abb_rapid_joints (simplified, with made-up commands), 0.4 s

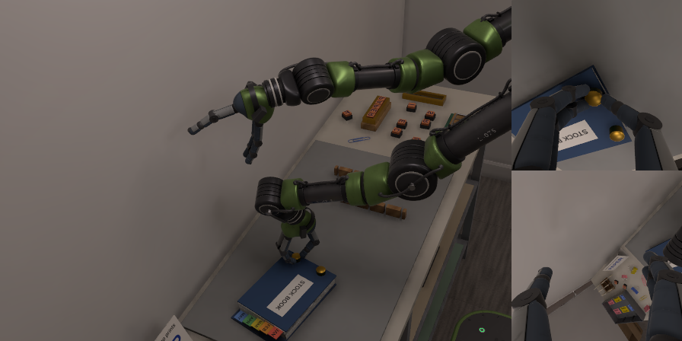R joints -48 65 38 -26 -21 -158, 718 422 480, 56 40 -73, -54 -49 -69, 126, tips 0 -75 145, 12 74 147, -12 74 146. L joints 13 38 39 18 -107 31, 613 319 62, 5 5 -100, -72 -70 -7, 14, tips 0 14 143, 12 -18 146, -12 -16 145. Torso joints 782. Base. Camera 96 1275 1243, 42 -65 -63, -88 -47 -10
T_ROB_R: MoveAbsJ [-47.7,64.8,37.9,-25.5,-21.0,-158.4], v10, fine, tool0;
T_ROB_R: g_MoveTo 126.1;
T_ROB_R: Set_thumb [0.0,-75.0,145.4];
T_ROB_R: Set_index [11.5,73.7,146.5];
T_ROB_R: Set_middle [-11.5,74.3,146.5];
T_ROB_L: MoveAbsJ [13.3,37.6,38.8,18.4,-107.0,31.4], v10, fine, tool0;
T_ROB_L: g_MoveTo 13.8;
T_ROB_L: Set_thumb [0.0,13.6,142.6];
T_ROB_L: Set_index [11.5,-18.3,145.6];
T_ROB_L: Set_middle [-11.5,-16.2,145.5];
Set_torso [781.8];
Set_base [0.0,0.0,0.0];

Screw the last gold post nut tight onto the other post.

T_ROB_R: MoveAbsJ [-47.8,64.8,37.9,-25.7,-21.0,-158.2], v10, fine, tool0;
T_ROB_R: Set_thumb [0.0,-74.8,145.3];
T_ROB_R: Set_index [11.5,74.0,146.4];
T_ROB_L: MoveAbsJ [9.4,39.0,36.3,-9.8,-109.9,-15.7], v300, fine, tool0;
T_ROB_L: g_MoveTo 0.2;
T_ROB_L: Set_thumb [0.0,-0.3,136.5];
T_ROB_L: Set_index [11.5,-3.2,140.4];
T_ROB_L: Set_middle [-11.5,-2.0,140.0];
